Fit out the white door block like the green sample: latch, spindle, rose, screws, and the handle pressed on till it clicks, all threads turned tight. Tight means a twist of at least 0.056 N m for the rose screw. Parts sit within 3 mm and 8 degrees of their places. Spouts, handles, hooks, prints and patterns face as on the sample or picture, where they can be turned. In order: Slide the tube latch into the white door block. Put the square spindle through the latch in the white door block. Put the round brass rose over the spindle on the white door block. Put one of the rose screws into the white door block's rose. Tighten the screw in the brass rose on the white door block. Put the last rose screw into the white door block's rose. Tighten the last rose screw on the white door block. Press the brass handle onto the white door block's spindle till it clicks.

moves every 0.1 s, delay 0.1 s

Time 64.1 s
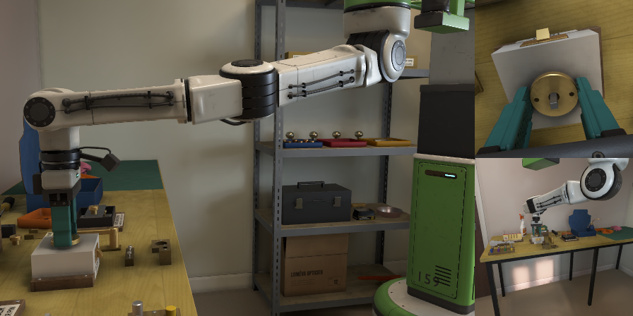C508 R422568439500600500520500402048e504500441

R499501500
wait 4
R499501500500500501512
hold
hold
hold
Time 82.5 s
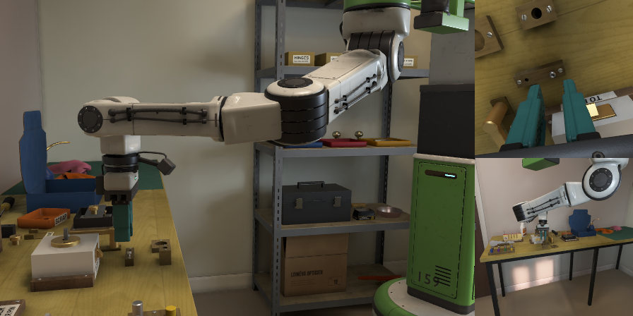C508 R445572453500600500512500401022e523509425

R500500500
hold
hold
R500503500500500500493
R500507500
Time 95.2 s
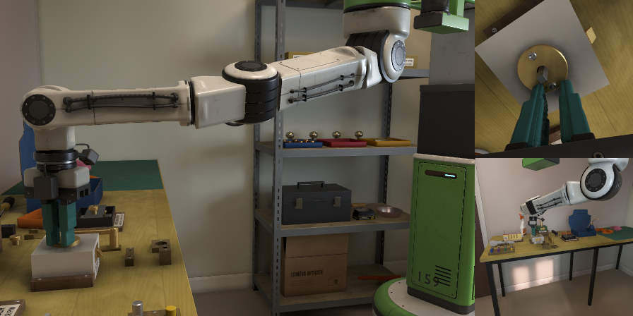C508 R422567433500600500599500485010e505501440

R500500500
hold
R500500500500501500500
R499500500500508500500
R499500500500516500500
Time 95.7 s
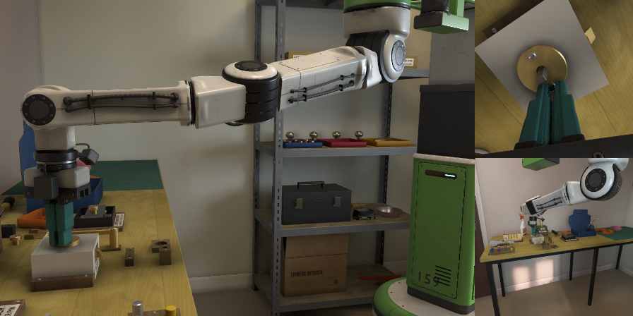C508 R423567433500600500599500484006e504501440

R498500501500520501500
R498500501500520501500
R498500501500520500500
R498500501500520500500
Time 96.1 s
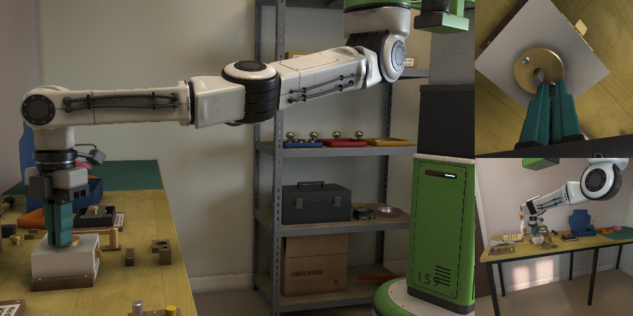C508 R422567433500600500591500458006e504501441

R498500501500521500500
R499500501500519500500
R499500501500512500500
hold
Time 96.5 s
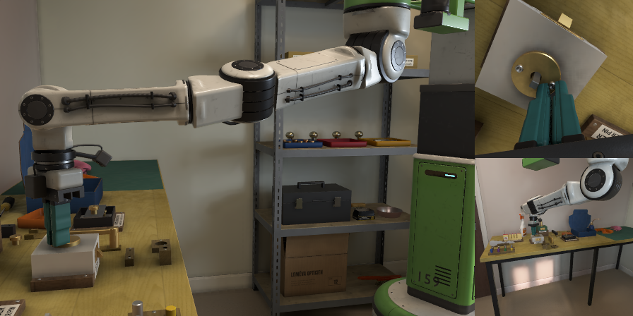C508 R421567433500600500576500435006e503500442

hold
hold
R500500500500500501510
hold
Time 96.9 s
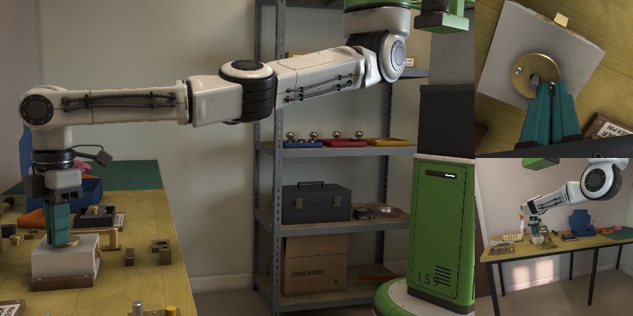C508 R421567433500600500575500434006e503500442

R500500500500500500500
hold
hold
hold
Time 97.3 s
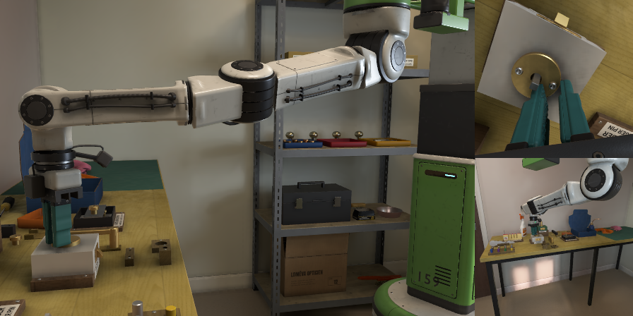C508 R421567433500600500575500434016e503500442

R500496500
R500490500
R500482500499501501500
R500475501497502502500e506487488
R499466505495504505500
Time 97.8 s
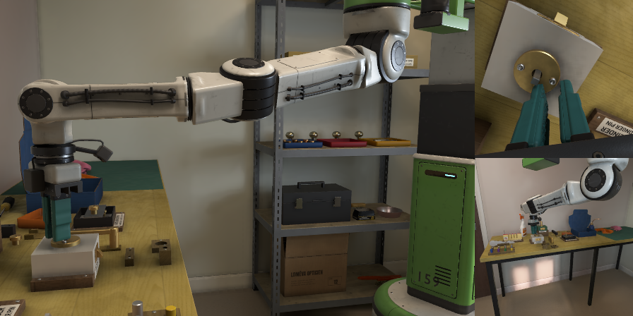C508 R421562433499600499574500433016e505498439

R498459511492506508500
R497457517490508510500
R497459521490508510500
R497467518492507508500
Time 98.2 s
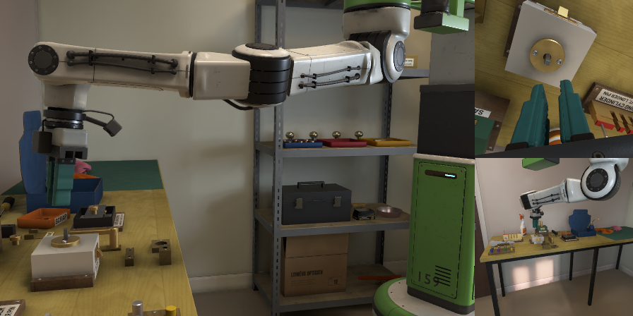C508 R420545438487598488568500426016e510492431

R498477513495504506500
R499487507498502503500
R500495503
hold
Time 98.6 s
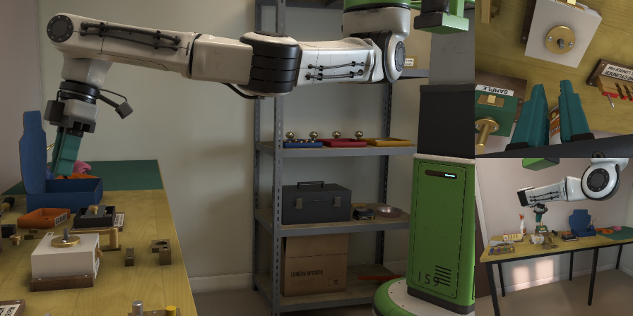C508 R420537443479596483564500423016e511489430

hold
R502503505500502499523
R505507510501504498500e502502499
R509515520503507497500e501508500
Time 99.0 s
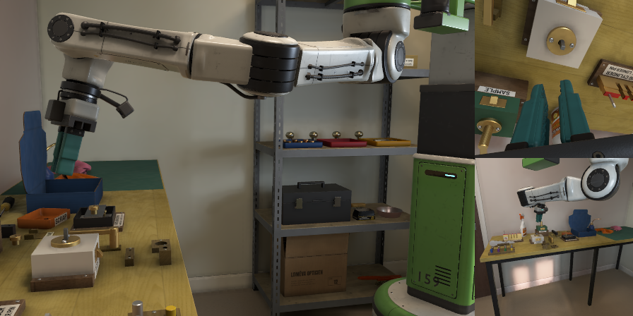C508 R420539445479596484562500421017e511490430

R513522528504510495500e501513501
R516528535504513493500e500519504
R518529538505515492500e498519506
R519530539505515492500e498519507
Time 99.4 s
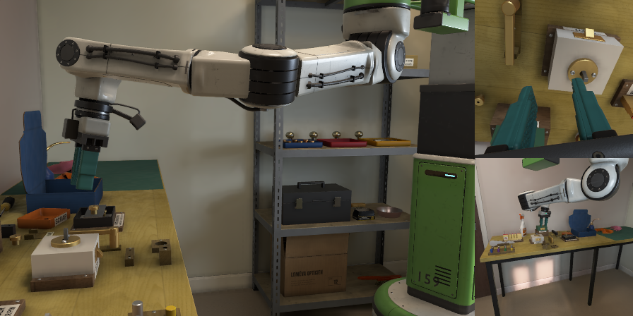C508 R427549458486599492547500412039e511496431

R518531538504514492500e496518509
R516531533503514492500
R513530526503513492500
R508524515502509494500
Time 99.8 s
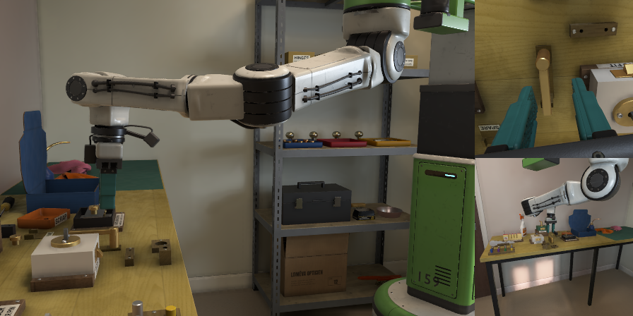C508 R433562472497600499529500404039e509504435

R504517506501506496500
R502508501
hold
hold
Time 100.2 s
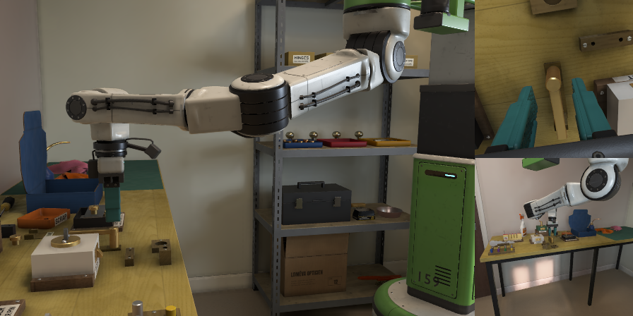C508 R434567473500600500524500403039e509506437

hold
R499505500500503500493
R499512500500505500500
R500519501
R500521501
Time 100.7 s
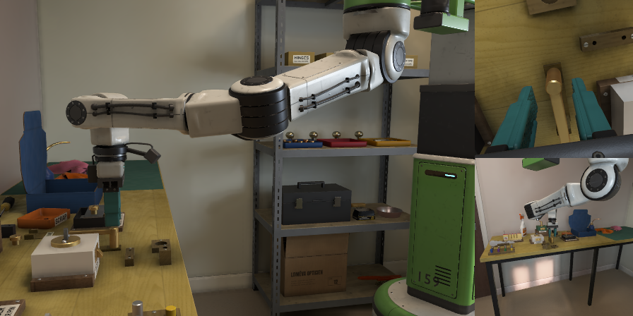C508 R434572473500600500519500402037e509508438

R501520500
R500515500
R500508500
Re500499500
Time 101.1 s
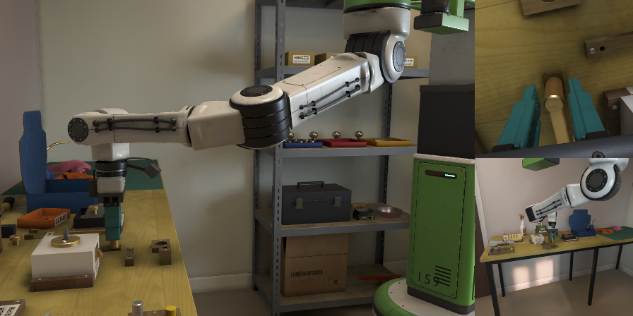C508 R434578474500600500519500402032e509512439

hold
R500499500500500500468
hold
hold
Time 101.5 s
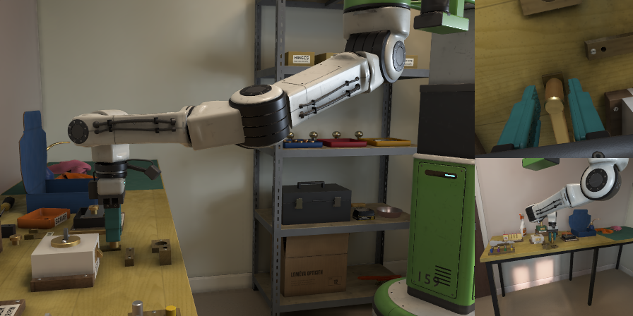C508 R434578473500600500519500402032e509511439

hold
hold
hold
hold
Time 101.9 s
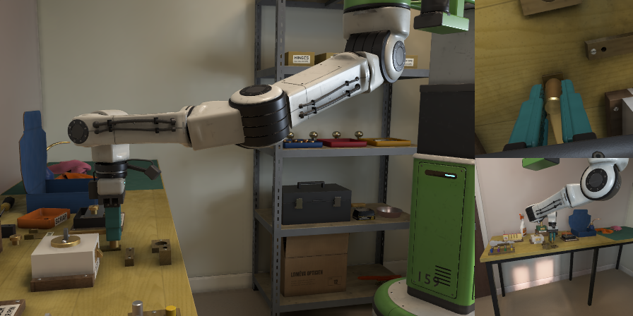C508 R434578473500600500519500402018e509511439

hold
R500493500
R500485500
R500475500
R500470500
R499464498e499480493
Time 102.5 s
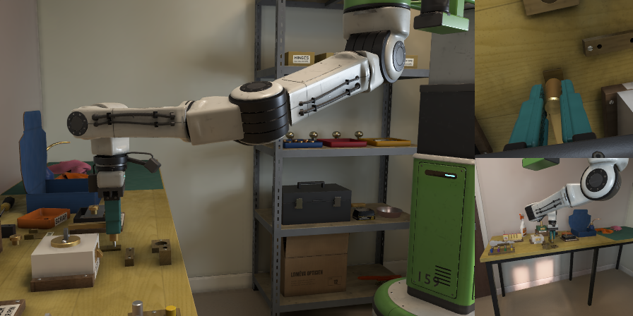C508 R434571473500600500519500402018e509507438

R498460494e498477493
R493460480e499476493
R487465467e500478494
R483478455e499484497
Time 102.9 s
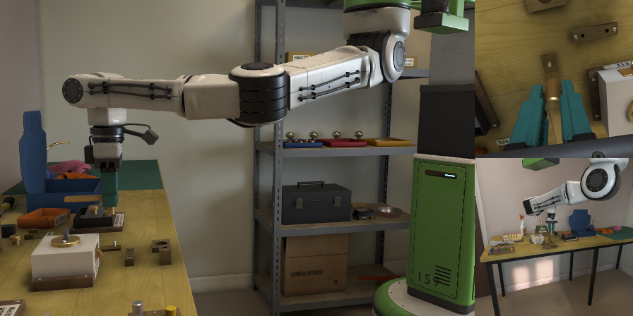C508 R432555468500600500519500402018e508498435

R481491450e498488500
R481499448e494490504
R482500452e490490508
R486499464
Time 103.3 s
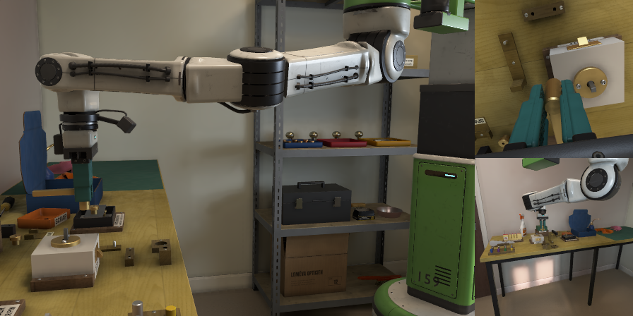C508 R424552446501600501519500402018e505494437

R491499477
R495500490
hold
hold
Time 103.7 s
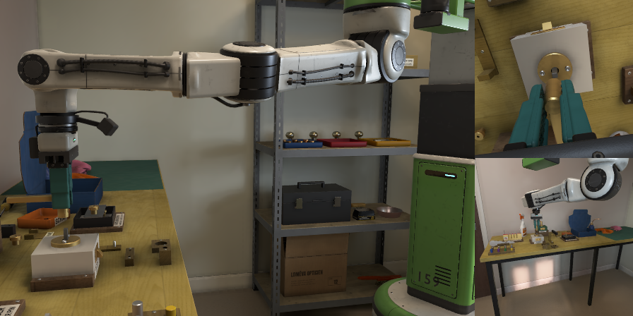C508 R421552440500600500519500402018e504492439

hold
R502505500
R503511500
R503513500500501501500
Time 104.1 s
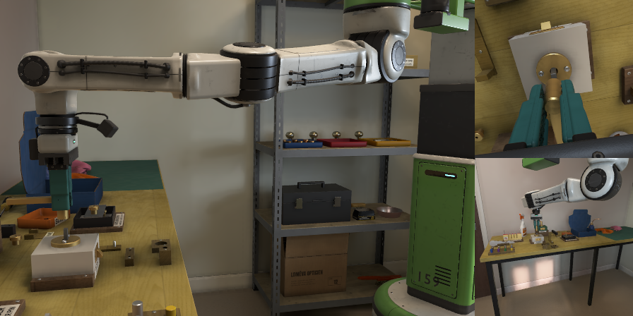C508 R422555439500600500519500402018e504494439

R501510500
R500506500
R500505501
R500505501
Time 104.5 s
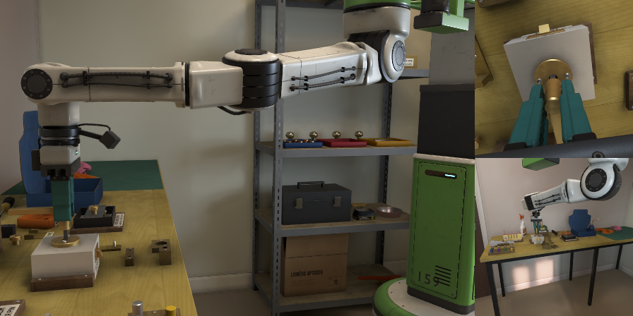C508 R422558439500600500518500402018e505496438

R500506500
R500507500
R500507500
R500506500
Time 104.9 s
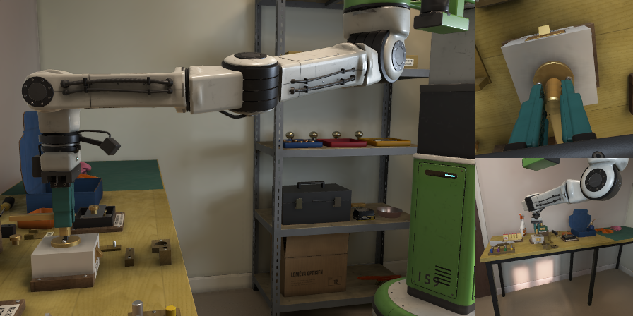C508 R422561440500600500518500402018e505497439

R500504499
hold
R500501500
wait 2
R500504500
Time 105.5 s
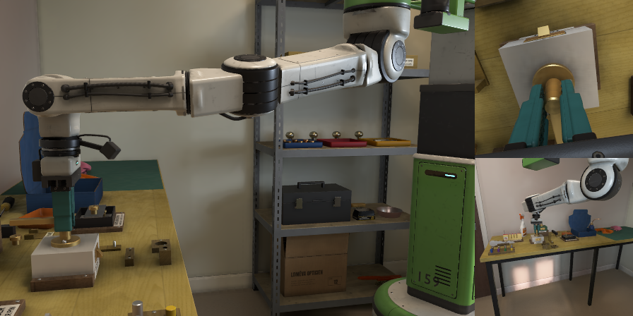C508 R422562439500600500518500402018e505498439

R500508500
R500512500
R500516500
R500519500
R501522500
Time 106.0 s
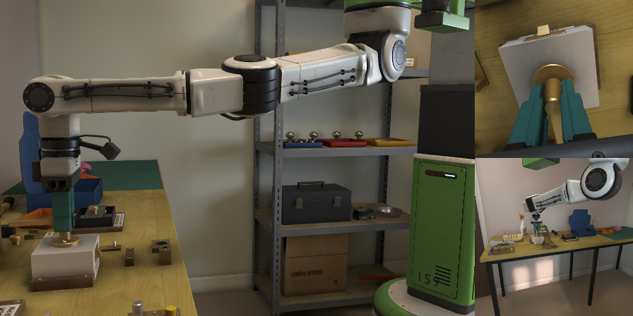C508 R422562439499600500518500402018e504498440

hold
hold
hold
hold
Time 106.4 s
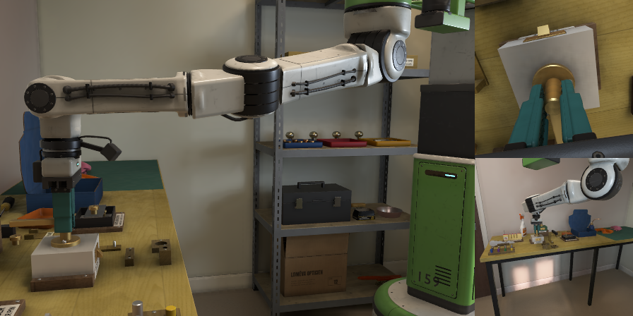C508 R422562439499600500518500402018e505499439

R500515500
R500510500
R500505500
R500500500
R500498500
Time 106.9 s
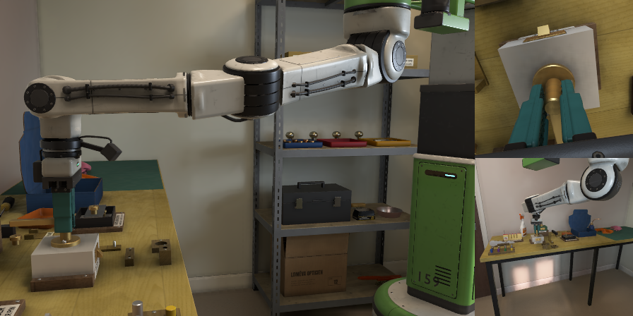C508 R422562439499600500518500402018e505499439

R500496500
R500495500
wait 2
R500497500
R500499500500500499523
R500500500
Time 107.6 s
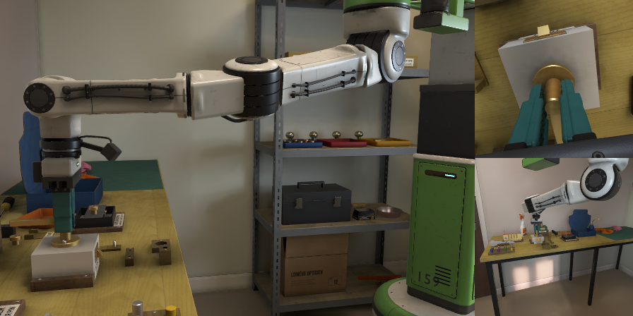C508 R422562439499600500518500402018e505499439

hold
hold
hold
hold
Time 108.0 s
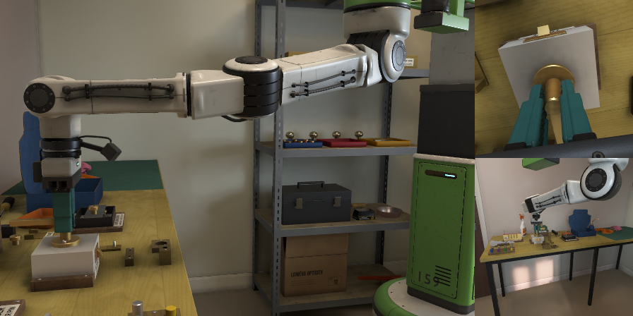C508 R422562439499600500518500402031e505499439

hold
hold
R500498500
R500492500
